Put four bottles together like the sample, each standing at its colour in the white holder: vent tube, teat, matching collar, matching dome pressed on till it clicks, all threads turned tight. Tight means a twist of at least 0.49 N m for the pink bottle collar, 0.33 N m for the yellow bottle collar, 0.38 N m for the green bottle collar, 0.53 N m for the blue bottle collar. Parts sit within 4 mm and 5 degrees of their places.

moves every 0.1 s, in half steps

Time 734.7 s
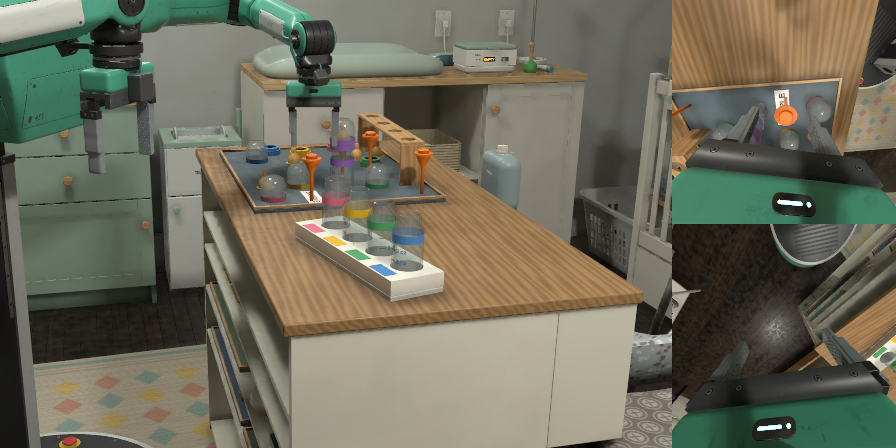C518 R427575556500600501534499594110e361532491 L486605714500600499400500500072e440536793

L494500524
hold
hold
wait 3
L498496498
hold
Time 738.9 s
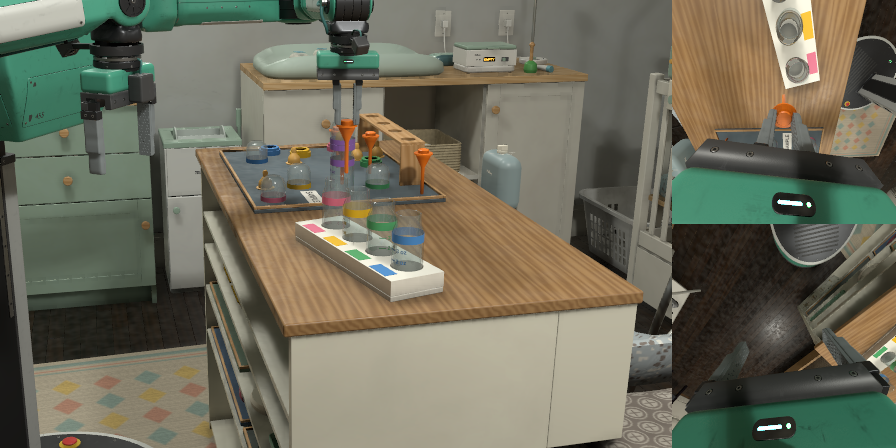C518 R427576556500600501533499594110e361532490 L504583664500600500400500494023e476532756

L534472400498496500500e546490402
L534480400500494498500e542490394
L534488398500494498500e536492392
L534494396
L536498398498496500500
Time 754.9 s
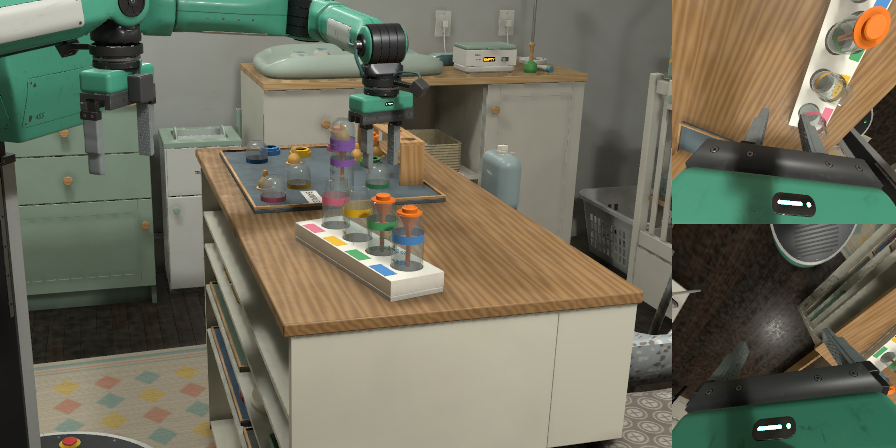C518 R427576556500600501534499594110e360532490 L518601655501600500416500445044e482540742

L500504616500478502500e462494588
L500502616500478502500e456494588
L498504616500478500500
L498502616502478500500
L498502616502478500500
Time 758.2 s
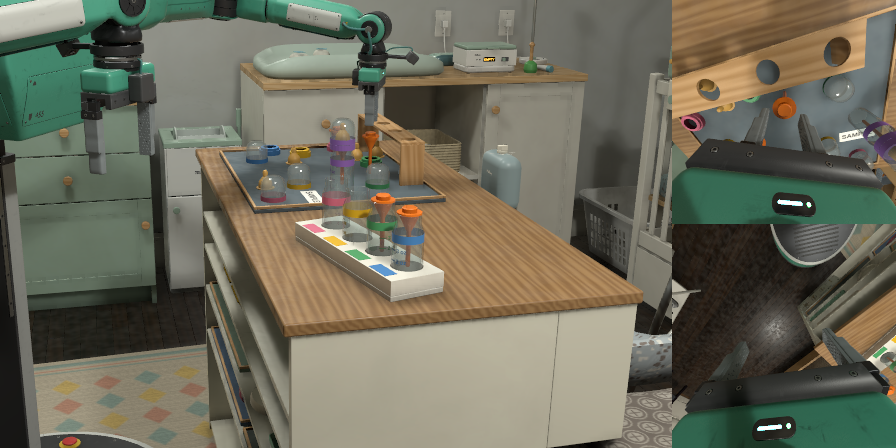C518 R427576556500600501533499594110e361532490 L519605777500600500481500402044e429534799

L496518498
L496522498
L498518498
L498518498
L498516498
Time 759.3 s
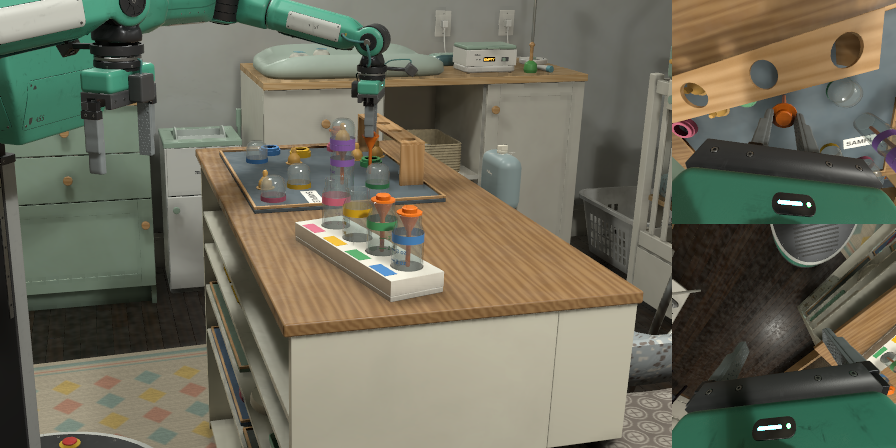C518 R427576556500600501533499594110e361532491 L518612777500600500481500402024e429536799

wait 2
L498496498
hold
L498494498
L498490498
L498476496
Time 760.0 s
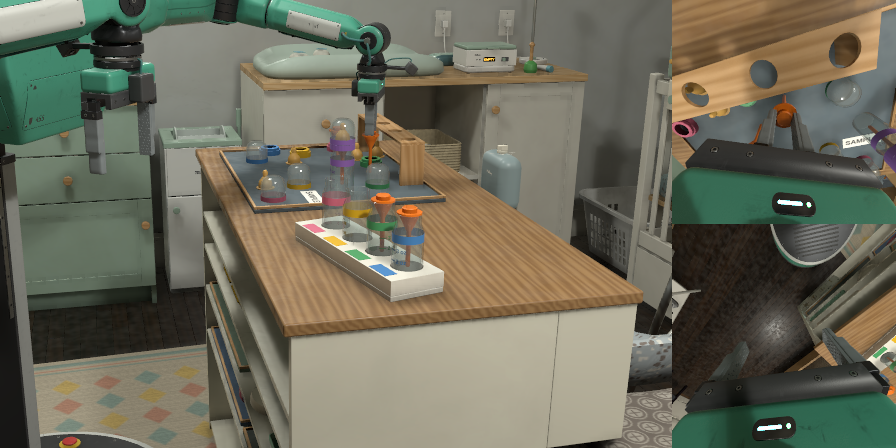C518 R427576556500600501533499594110e361532491 L518611777500600500481500402023e429536799

L496460488
L494444462500502500500
L494438432500504500500
L492446406500506500500
L492458394500508500500
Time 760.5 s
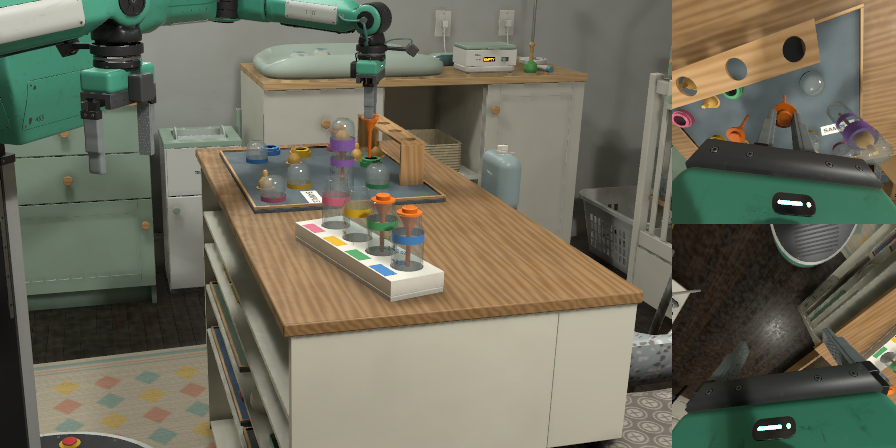C518 R427576556500600501533499594110e361532491 L517598762500600500478500402023e430535798

L492462390500508500500
L490464392500508500500
L490464392500508500500
L490466390498508500500
L490468388498508500500e558500464
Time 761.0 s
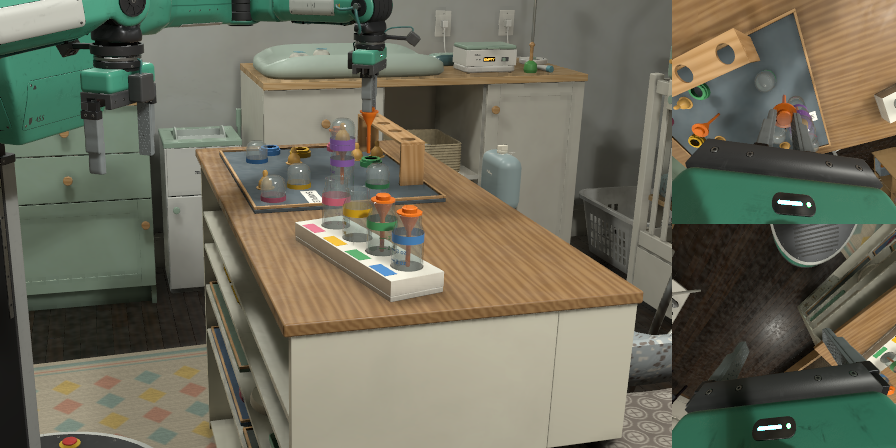C518 R427576556500600501533499594110e361532491 L515589733500600500471500404023e441537792

L490474390500508500500e560496460
L490478388500508500500
L490484386500508500500
L490486386498508500500
L490488386498508500500
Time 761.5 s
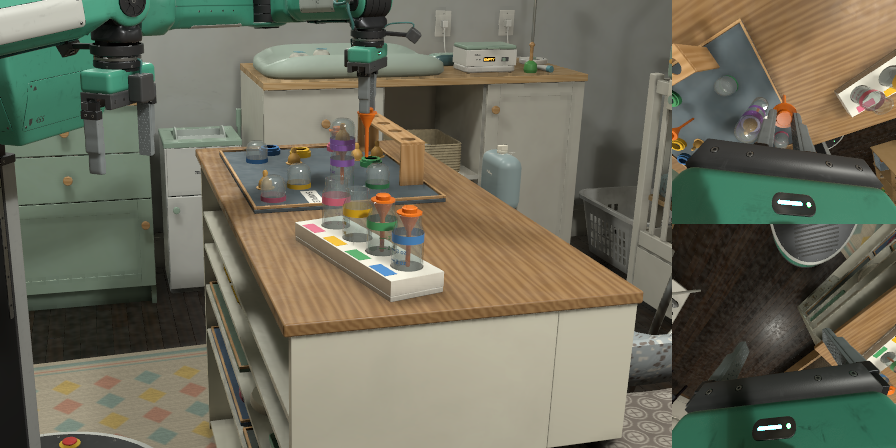C518 R427576556500600501533499594110e361533491 L513585704500600500464500407023e457537780

L490488386500508500500
L490490386500508500500
L492490386500508500500
L490488388498508500500e558496416
L490488388498508500500
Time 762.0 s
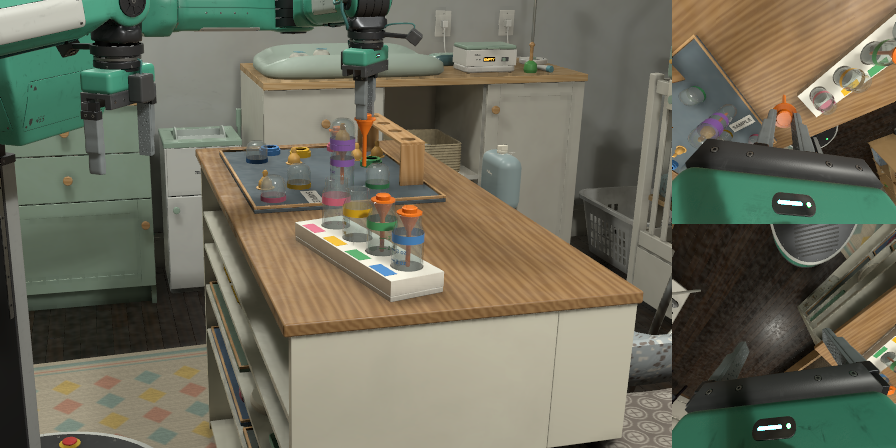C518 R427576556500600501533499594110e361533491 L511582674500600500457500410023e473538761

L490488388500508500500
L490490388500508500500
L490490388498508500500
L490490392498508500500
L490488400500506498500
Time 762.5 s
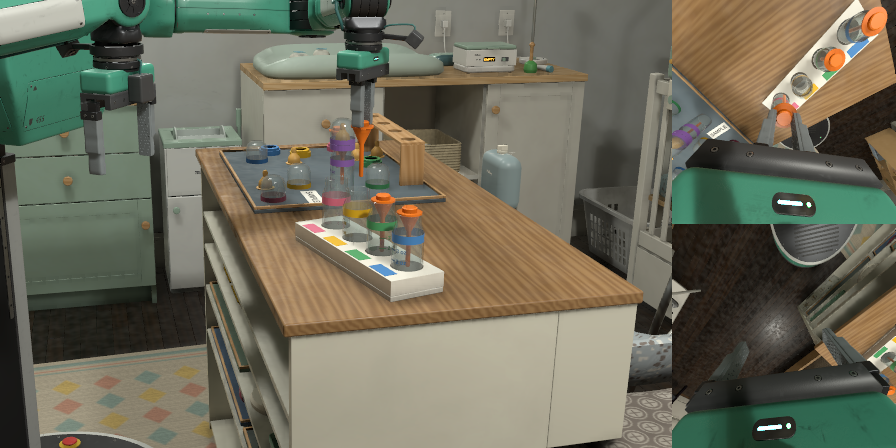C518 R427576555500600501533499594110e361533491 L509580645499600500451500413023e484537736

L492490424500504498500
L494494450498504500500
L496496480
L498498496
hold
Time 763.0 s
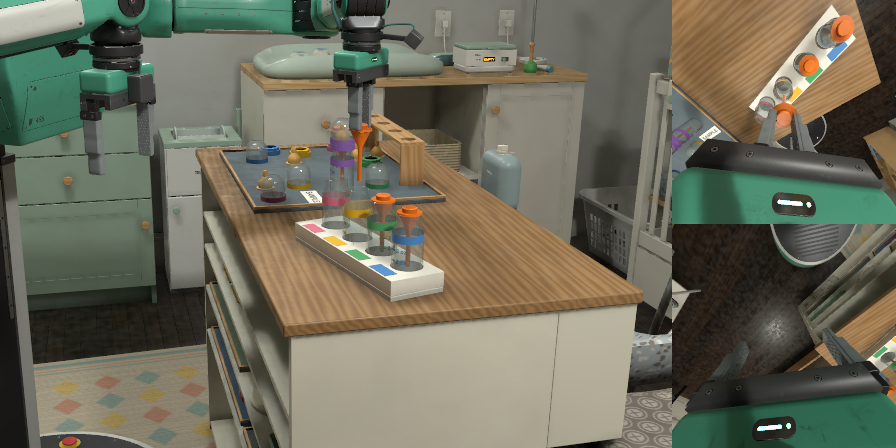C518 R427576555500600501533499594110e361533490 L509579635500600500449500414023e487537725

hold
hold
hold
L498498504
L498498506
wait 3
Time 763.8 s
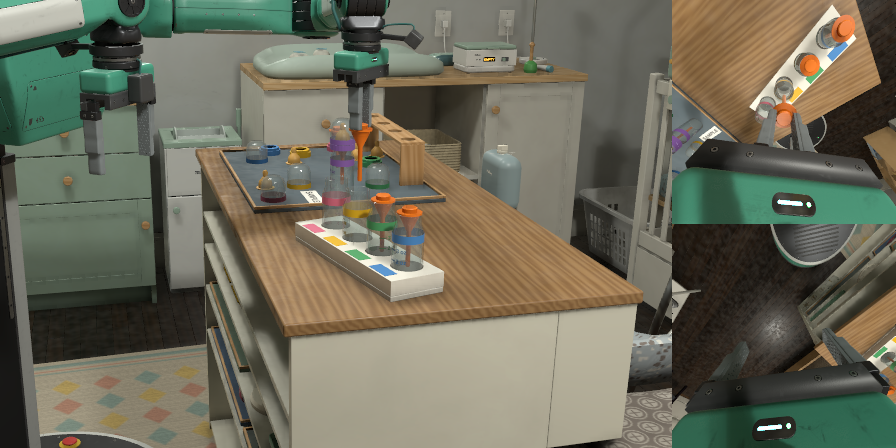C518 R427576555500600501533499594110e361533491 L509579636500600500449500414023e487537726

L498520504
L496542506
L496566506
L498578504
L498580502
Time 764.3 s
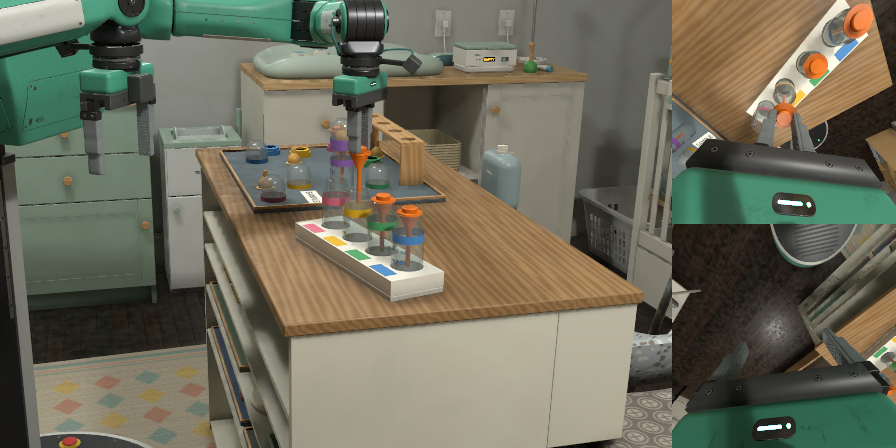C518 R427576555500600501533499594110e361533491 L508592636500600500449499414023e486543727

L498570502
L498550502e498518498
L498532502
L498518502500500498500
L498516502
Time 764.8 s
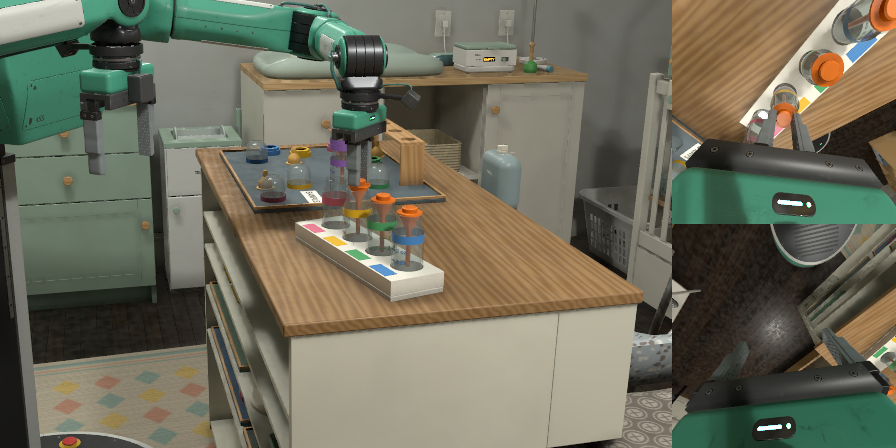C518 R427576555500600501533499594110e361532491 L508604636500600500449500414023e486548727

L498508500
hold
L498500502
hold
L498500502500500500522
hold
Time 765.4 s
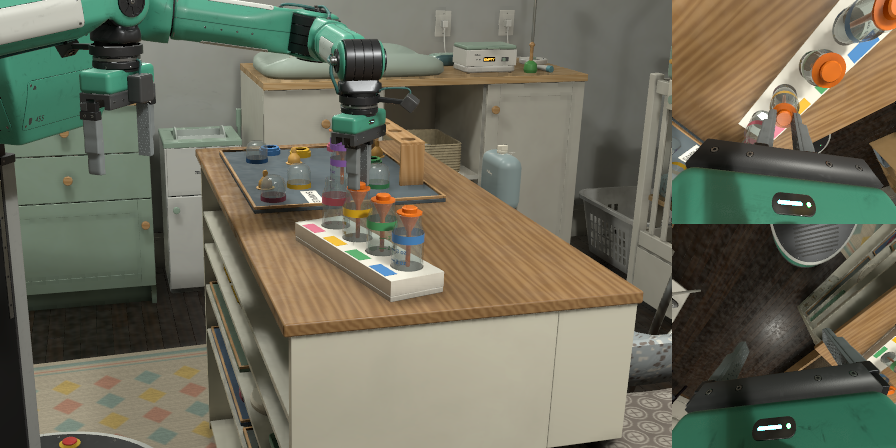C518 R427576555500600501533499594110e361532491 L508605636500600500449500414030e486548727

hold
hold
L498494504
L498478508
L498462520
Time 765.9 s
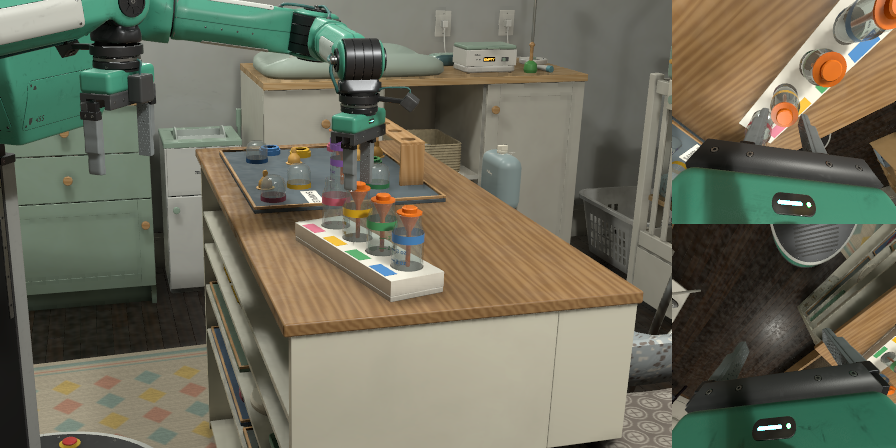C518 R427576555500600501533499594110e361532491 L508604637500600500449500414045e486548728

L496460554
L494468588
L492478610
L492484614
L492488616
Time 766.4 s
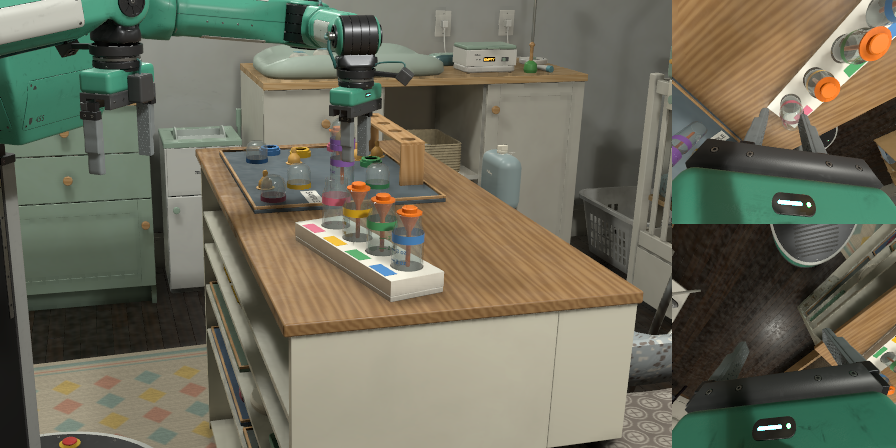C518 R427576556500600501533499594110e361532490 L507597658500600499449500414045e479544748

L492488614
L492488614
L492486614
L492486614e440482580
L492486614e436480576
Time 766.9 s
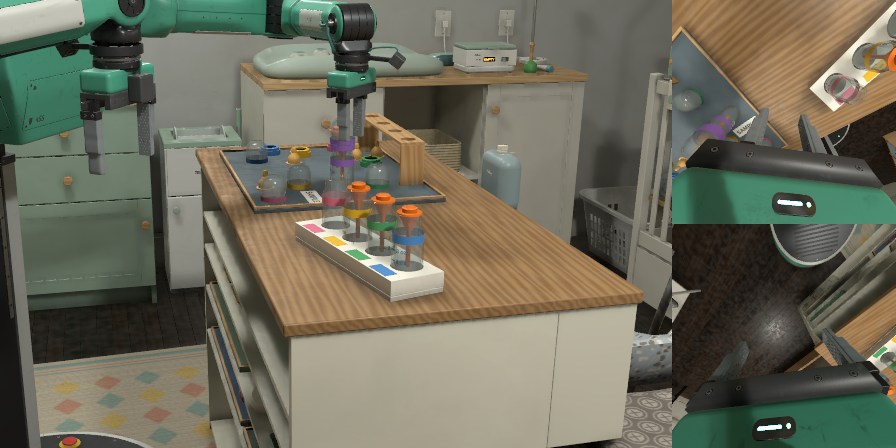C518 R427576556500600501533499594110e361532490 L505594688500600499449499414045e464541772

L492486614e430484574
L490486614e428484568
L490488614
L492488614502500500500
L492486614
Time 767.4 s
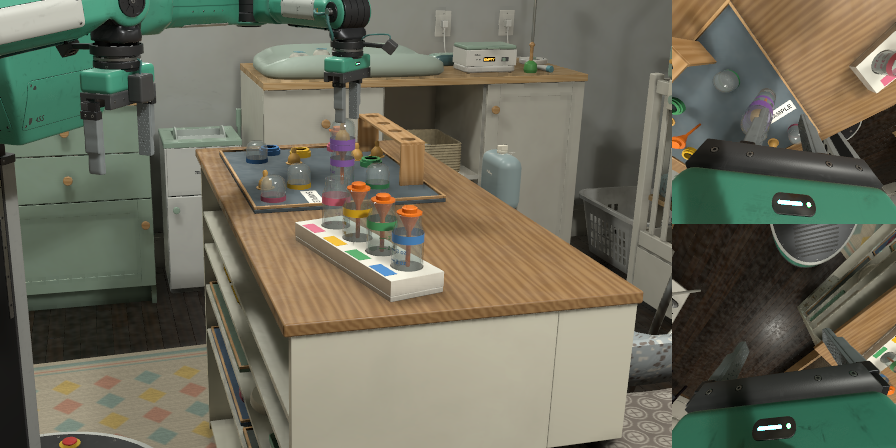C518 R427576556500600501533499594110e361533491 L503591718500600499449500414045e444537790

L492488614
L490494614
L490502612
L490514612
L492522610
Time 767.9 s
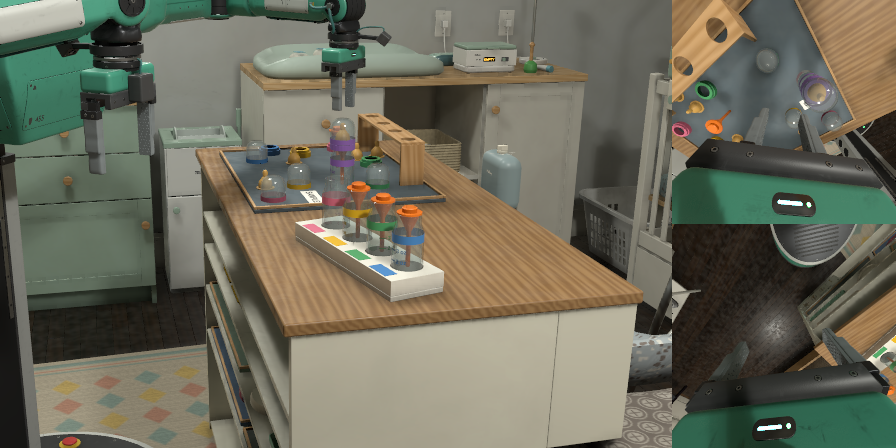C518 R427576556500600501533499594110e361533491 L502591747501600499449500414045e424534801

L492528608502500502500
L490532606
L490534606500500500500
L490534606
L490532602e474500508
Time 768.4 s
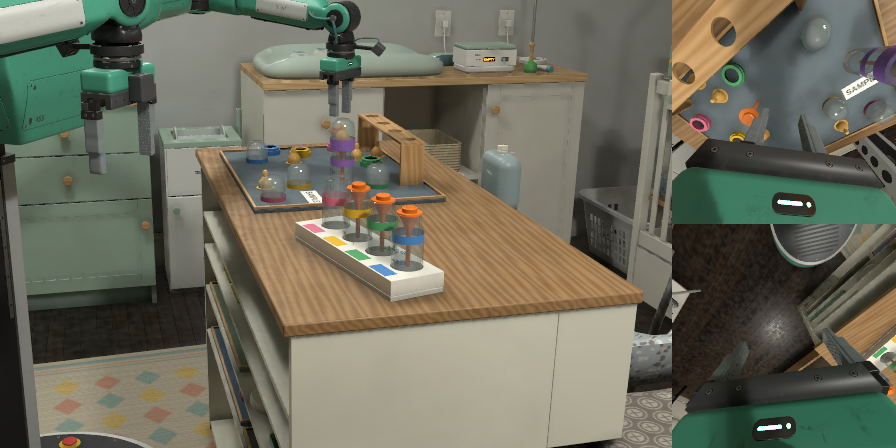C518 R427576556500600501533499594110e361533491 L500600776500600499449499414045e412531804

L492530594
L494522572
L494514548
L496504522
hold
